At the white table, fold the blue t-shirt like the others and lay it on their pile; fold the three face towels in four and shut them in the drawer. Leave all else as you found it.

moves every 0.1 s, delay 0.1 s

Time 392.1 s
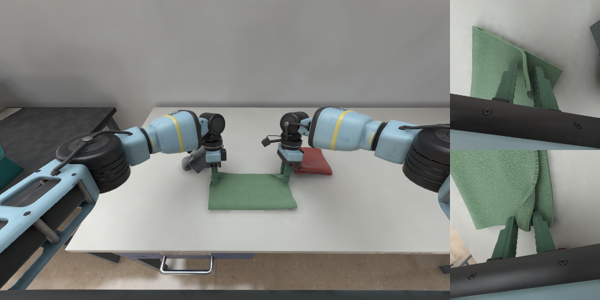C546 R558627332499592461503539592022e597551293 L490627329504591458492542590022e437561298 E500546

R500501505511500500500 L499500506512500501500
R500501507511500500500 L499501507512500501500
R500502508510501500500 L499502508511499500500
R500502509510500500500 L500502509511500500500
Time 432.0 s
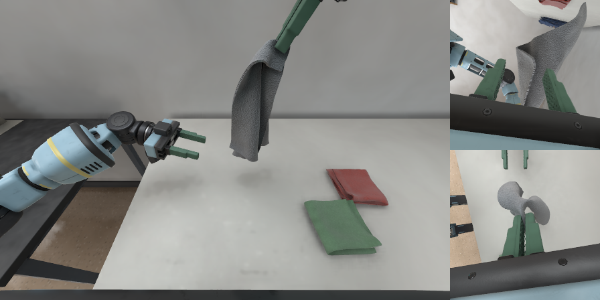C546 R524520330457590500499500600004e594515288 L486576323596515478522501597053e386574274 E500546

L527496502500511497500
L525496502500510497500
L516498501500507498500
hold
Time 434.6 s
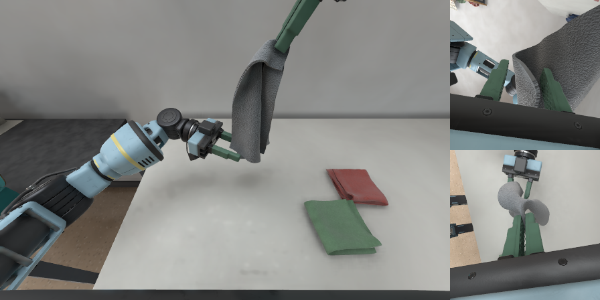C546 R524520330457590500499500600004e594515288 L512575318591510460540500592045e409581286 E500546

L499500500500499500460
L500500500500500500460
L500500500500500500460
hold
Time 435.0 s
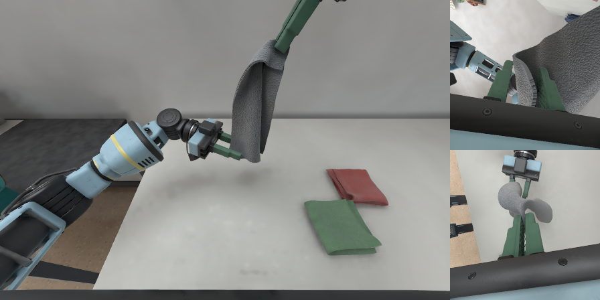C546 R524520330457590500499500600004e594515288 L512575318591510461540500592027e409581285 E500546

hold
hold
hold
hold
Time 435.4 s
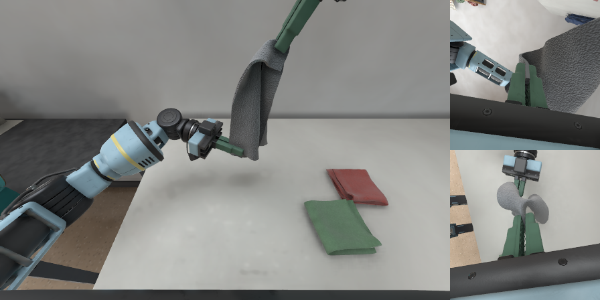C546 R524520330457590500499500600004e594515288 L512575318591510461540500592003e409582285 E500546

hold
hold
hold
L499500500500500501500
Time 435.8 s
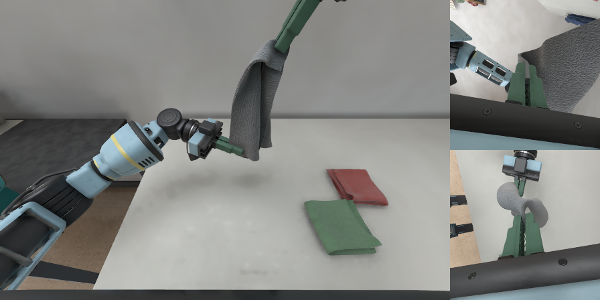C546 R524520330457590500499500600004e594515288 L512575318591510461540500592003e409582285 E500546

R502504501500500499500 L494499503501498505500
R505507503500500498500 L489497506503496510500
R506509503500499497500 L486495507504496513500
R506509503 L485495507504496513500e484473503
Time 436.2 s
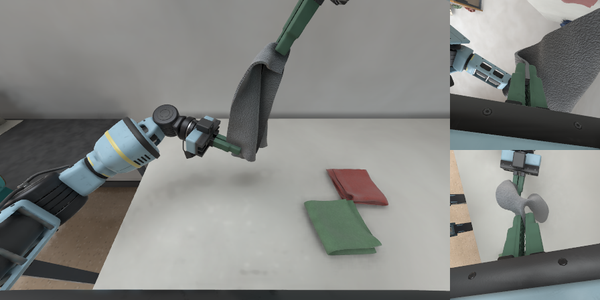C546 R525521331459591500499500600004e595515288 L510574319591518463537501593003e406578286 E500546

R506510503500500498500 L485496507503495512500
R506509504500500497500 L485496508503495512500
R505509504500500497500 L485496507504495513500
R505509503500500498500 L485495507504496513500
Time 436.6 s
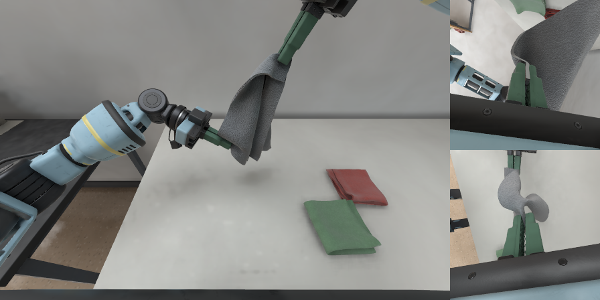C546 R528526332462593500499500600004e596517289 L503573322588536471531502595003e400568287 E500546

R506509503500500498500 L485496507504496513500
R507509504500500498500 L485496508504495513500
R506509504500500497500 L484495508504495513500
R505509503 L484495507503495512500
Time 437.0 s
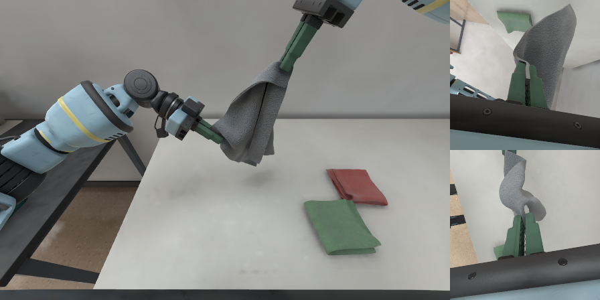C546 R531530334465594499499500600004e597519289 L496571326580556480523501597003e396557287 E500546

R505509503501499498500 L484495507503495512500e495477500
R506509503501499497500 L485495507504496513500e496476500
R504511504500500497500 L486494508503496513500
R501514504500500497500 L486494508502496513500
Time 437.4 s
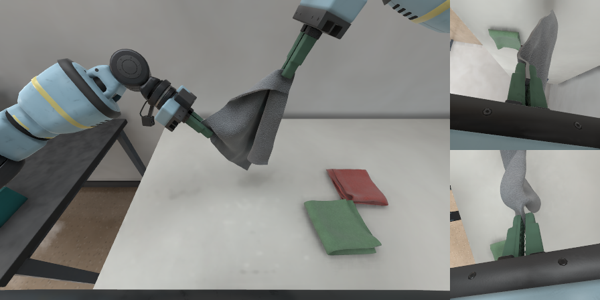C546 R533533335469595500498500600004e598520289 L490569328571569487517500599003e394549287 E500546

R499516504500500497500 L487493508501497512500
R499516504500500496500 L487493508501497512500
R499516505500500496500 L487493509501496513500
R499515504500499497500 L487493508501496513500
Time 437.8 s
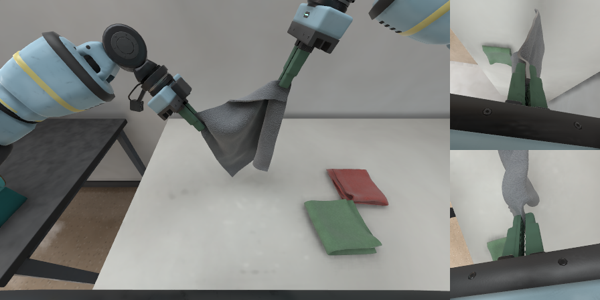C546 R533540337473596500499500600004e597522290 L484566332558581492512501599003e396541288 E500546

R500516504501500497500 L487493508501497512500
R500516504501500497500 L486492508501497512500
R499515504500500497500 L486492508501496513500
R499515505500500497500 L487492508501496513500
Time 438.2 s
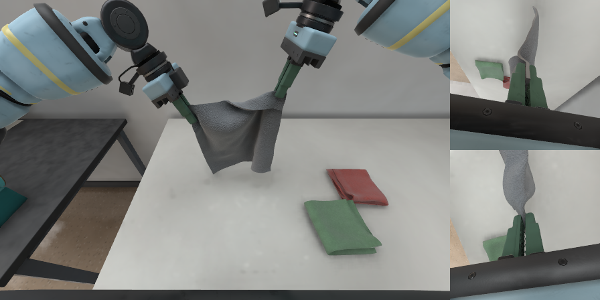C546 R533547339478598500499500600004e596524291 L478563335542591496507501600003e399534289 E500546

R500516505500500497500 L486493508501497512500e509481501
R500516504500499496500 L486492508501497512500
R499515504500499496500 L486491508501496513500
R499514504500500497500 L487493507501497512500
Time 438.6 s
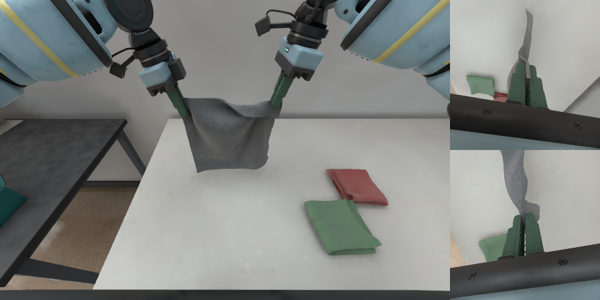C546 R532553341483599500499500600004e595526292 L472559339525597499502501600003e404527290 E500546

R500509502 L492495505501498507500
hold
R500500500
hold
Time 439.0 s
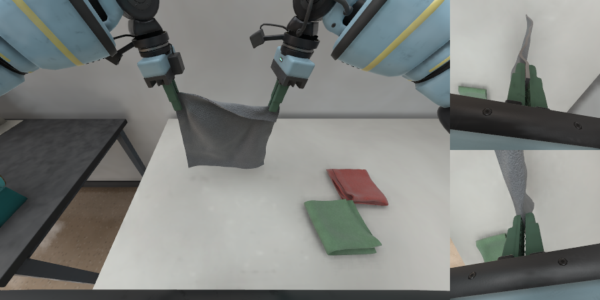C546 R532557342486599500499500600004e594528293 L468557341514599500499500600003e407523290 E500546

hold
hold
hold
R501509498500500499500 L499505499500500501500
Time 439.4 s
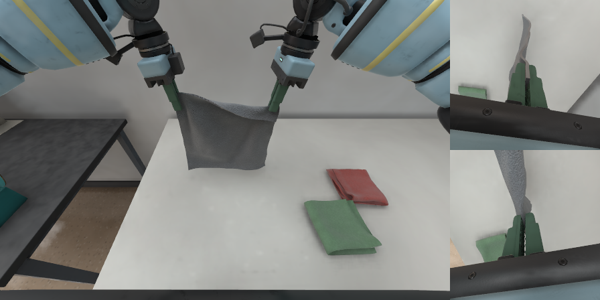C546 R532557342486599500499500600004e594528293 L468557341514599500499500600003e407523290 E500546

R503518497500500498500 L497511497499500502500
R504522498500500497500 L497513497499499502500
R503520497 L497512497499499502500
R502519494499499498500e506505498 L498513494
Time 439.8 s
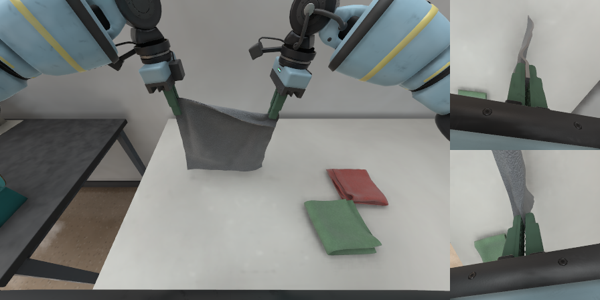C546 R533563341488599500499500600004e595531293 L468561340512599499499501600003e406525290 E500546

R501516491498499499500 L499514491499500501500
R500514489 L500514489
R500515488499500500500 L500516488
R500514489499500500500 L500515489499500500500
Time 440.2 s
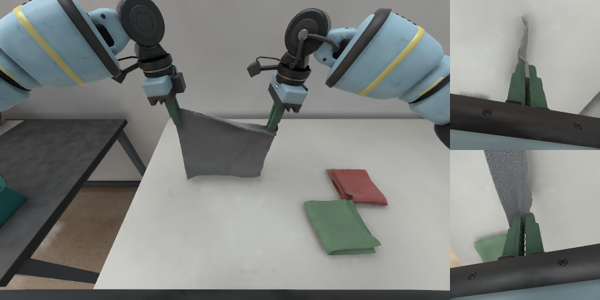C546 R534571338490599498498502600004e598534292 L467567337510599498499502600003e403528290 E500546

R500514488498500500500 L500514489498500500500
R501515487 L500514488
R501514486499500499500 L500514486499500501500
R500513485499500499500 L500513485499500501500e493503497
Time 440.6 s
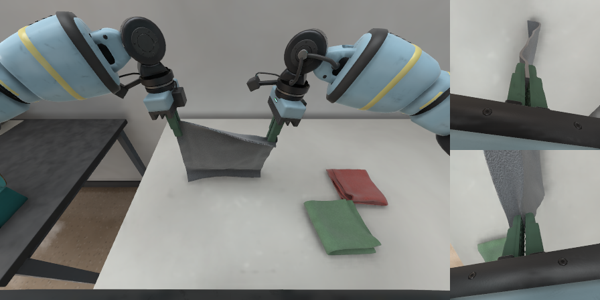C546 R534578332490599496499504600004e602538291 L467574331510599497499503600003e400531289 E500546

R500513485 L500513485e493503497
R501513486499499499500 L500513485499500500500e493504497
R501513486 L500514485498500500500
R500513486499500500500 L500513486
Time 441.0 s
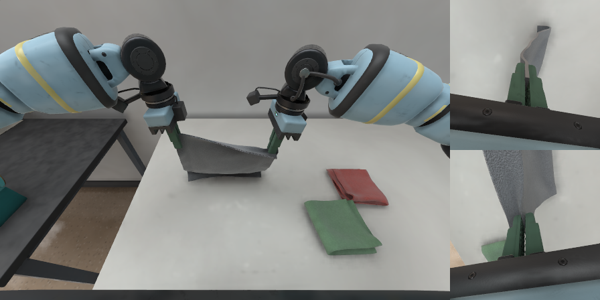C546 R534583325491600495498505600004e605540289 L467579324509599496499505600003e396533287 E500546

R500514485498500500500 L499514486499500501500
R500514485 L499513486499499501500
R500514485499500499500 L500513485
R500513484499500499500 L500513484498500500500
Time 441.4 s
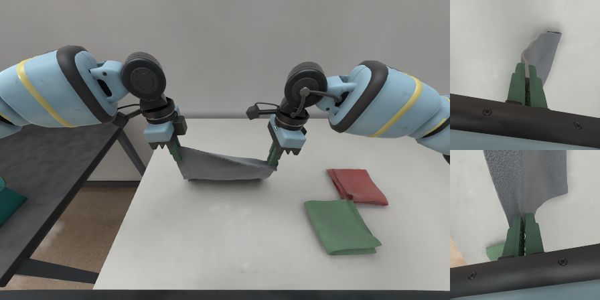C546 R534589320491599494498506600004e607543288 L467585319508600494499506600003e395535287 E500546

R500512483 L500512483
R501511483498499500500 L500512483
R501512483e504503497 L500512483498500501500
R500512483498500500500 L500512483
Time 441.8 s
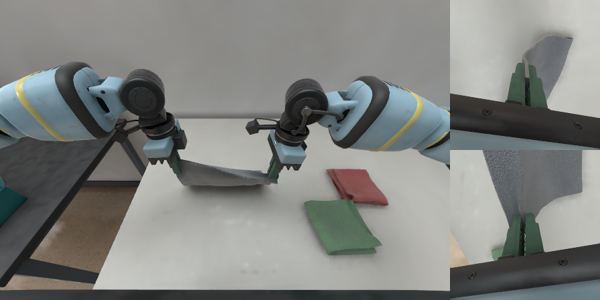C546 R534594313492599492498507600004e609545287 L467590312508599493499507600003e392538285 E500546

R500512483 L500512483
R500512483498500499500 L500512483499500500500
R500512483 L500512483498500500500e497503498
R500512483 L500512483
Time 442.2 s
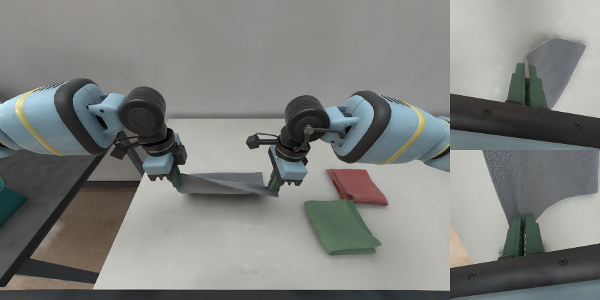C546 R534599305493599490499510600004e611547286 L467595305507599491499509600003e391540285 E500546

R501512483498500500500 L500512483498499500500
R501512483 L500512483
R500511484 L500511485499500500500
R500507490499499500500 L500507490
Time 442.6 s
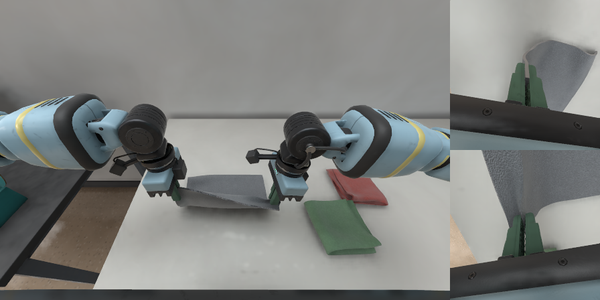C546 R534604298493599489499511599004e612550285 L467600297507599489499511599003e389542284 E500546

R500502497 L500502496499500500500
R500500500
hold
hold
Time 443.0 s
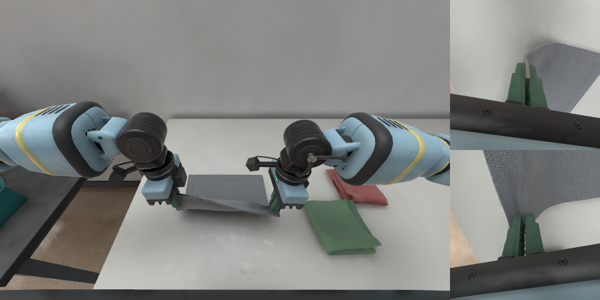C546 R534606296493599488498512599004e613551284 L468602295507599488499512599003e389543284 E500546

hold
hold
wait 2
R500502506497500499500 L500503506496500501500
R500505511494500498500 L500506513493500502500
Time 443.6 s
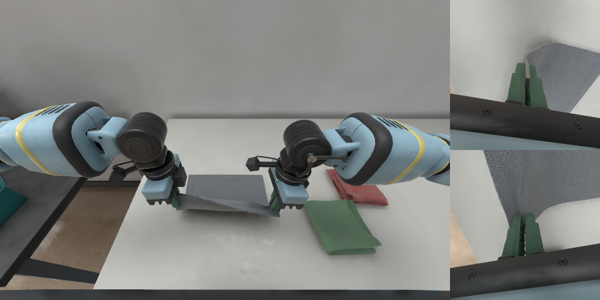C546 R534606296493599488498512599004e613551284 L468602295507599488499512599003e389543284 E500546

R500507514492500498500 L500508516492500503500
R500506514492499498500 L500507516493500503500
R500506513492499498500 L500507515493500502500
R500506513492500498500 L500507515492499502500
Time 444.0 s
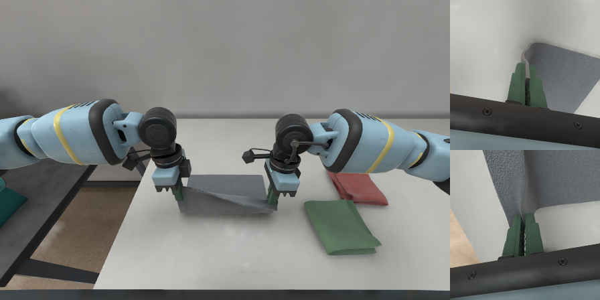C546 R534609302496597476498524597004e609553287 L467605302503597477499523597003e394545287 E500546

R500506514492500498500 L500507515492499502500
R500505514493499498500 L501507516493500502500e515502508
R500506513494500499500 L501508514493500501500
R500508512494500500500 L501510513494500501500
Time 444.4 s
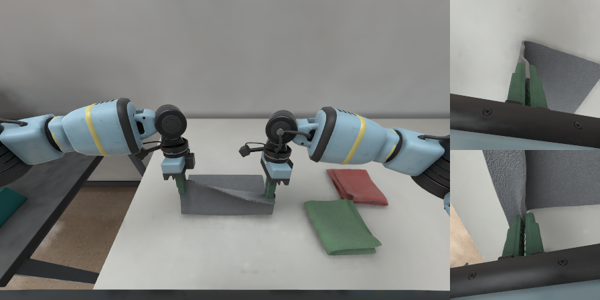C546 R534611307499594466498534594004e603555290 L468608308501594466497534594003e399547290 E500546

R500509511494500500500 L500511512494500500500
R500509511494500499500 L500511512494499500500
R500509511494501499500 L500511512494499500500
R500508511494500500500 L501511512494500500500
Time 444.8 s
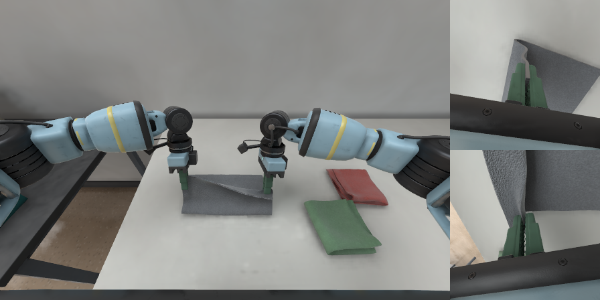C546 R534615312500590457499543590004e598557292 L468613313501590457496543590003e405551292 E500546

R500508511494500500500 L501511512494500499500
R500509511494500500500 L501511512494499499500
R500509511494501500500 L500511513494499500500
R500509511494501500500 L500511512495500500500
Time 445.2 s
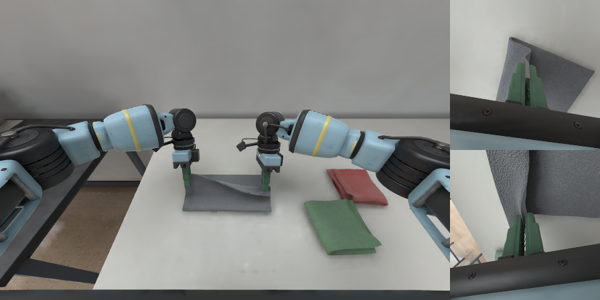C546 R534619317499586449500551586004e592560294 L468618319502586449496551586003e411555294 E500546

R500509510495500500500 L500511510495500500500
R499510508496499500500 L500511508496500500500
R500510508496500499500 L500511508496500500500
R500510508496500500500 L500511508496500500500
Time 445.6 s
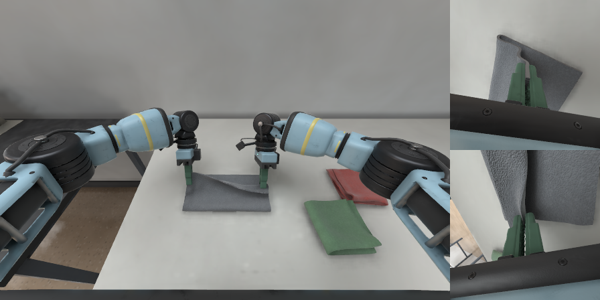C546 R534623321500582443500557582004e586563296 L468622323502582443496557582003e419559296 E500546

R500510508496500500500 L500512507496500500500
R500510507496500500500 L500510507497500500500
R499506504 L500506504498500500500
L500502501
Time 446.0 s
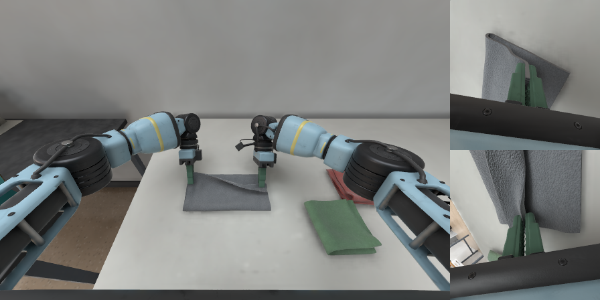C546 R534627324499579438500562579004e577566297 L468627326503579439496561579003e427563297 E500546

hold
R501500500
hold
hold
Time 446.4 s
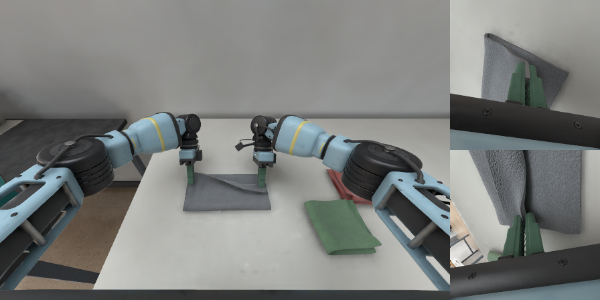C546 R534627324500579439500561579004e578565297 L468627326503579439496561579003e427563297 E500546

L500500500
hold
R500500500500500500510 L500500500500500500510
R500499500500500500507 L500499500500500500508
R500499500500500500510 L500499500500500500510
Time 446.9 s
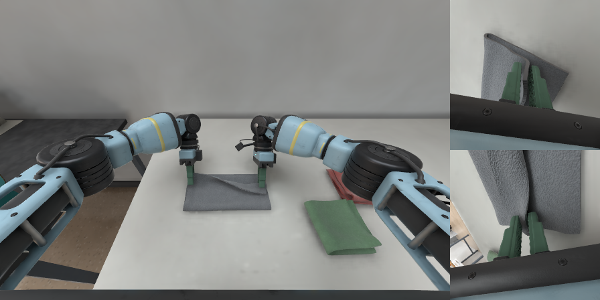C546 R534627324500579439500561579014e578565297 L468627326503579439496561579013e427563297 E500546

R500498500 L500498500
R500498500501500500500 L500498501501500500500
R500499502505500500500 L500499503505500500500
R500501504510500500500 L500501504510500500500e485491500
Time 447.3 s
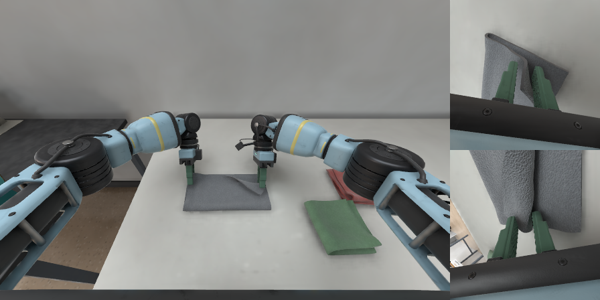C546 R534626325500581441500559581022e579565296 L468626327503581441496559581022e426562297 E500546

R500502505512500500500 L500501505512500501500e482489499
R500502505512500500500e515491498 L500501505512500501500e483490499
R500502505512500500500 L500502505512500500500
R500500506512501500500 L500501506512500500500
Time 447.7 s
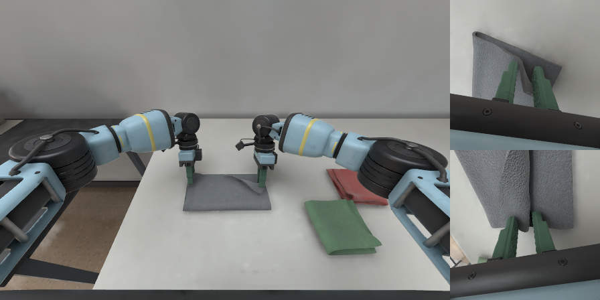C546 R534627327500589455500545589022e584562296 L468627328502589455496545589022e420559296 E500546

R500502505512501500500 L499501506512500500500
R500501506512500500500 L499501506512500500500
R500501507512500500500 L499501507512500501500
R500502508511500500500 L500502508511500501500
